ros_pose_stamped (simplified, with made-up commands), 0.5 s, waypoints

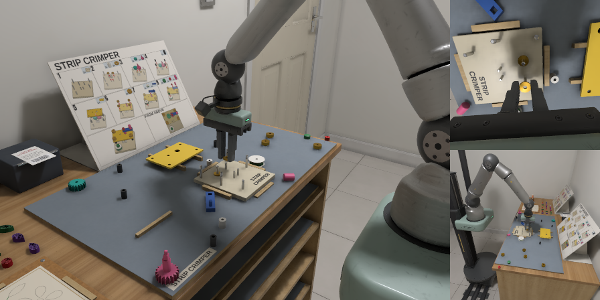R 516 -51 61, 0 0 -100, 100 0 0, 18. Base. Camera 23 670 486, 51 -74 -43, -82 -57 1
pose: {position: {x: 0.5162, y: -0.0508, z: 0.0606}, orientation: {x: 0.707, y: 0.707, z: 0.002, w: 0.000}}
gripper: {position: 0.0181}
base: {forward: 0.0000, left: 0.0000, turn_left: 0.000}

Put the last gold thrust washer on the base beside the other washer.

pose: {position: {x: 0.5166, y: -0.0497, z: 0.0524}, orientation: {x: 0.707, y: 0.707, z: 0.002, w: 0.000}}
gripper: {position: 0.0005}
